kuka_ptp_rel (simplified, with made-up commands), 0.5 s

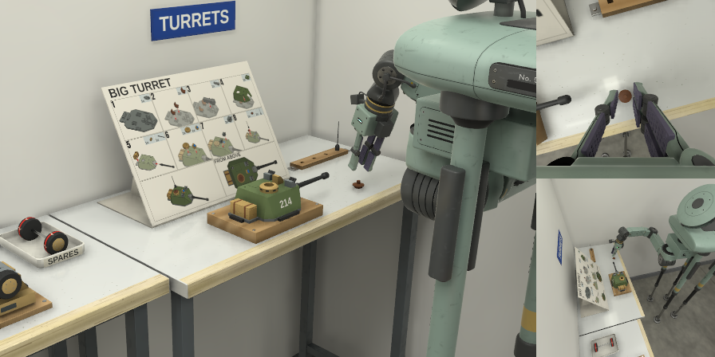R joints 94 89 -68 123 -92 93 37, 625 -231 65, 34 -5 -94, -15 -99 0, 24. Torso joints 591. Base. Camera -461 989 612, 71 -61 -34, -65 -76 2

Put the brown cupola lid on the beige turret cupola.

PTP_REL {A1 0.63, A2 -1.82, A3 -3.01, A4 1.44, A5 -2.90, A6 -1.62, A7 0.31}
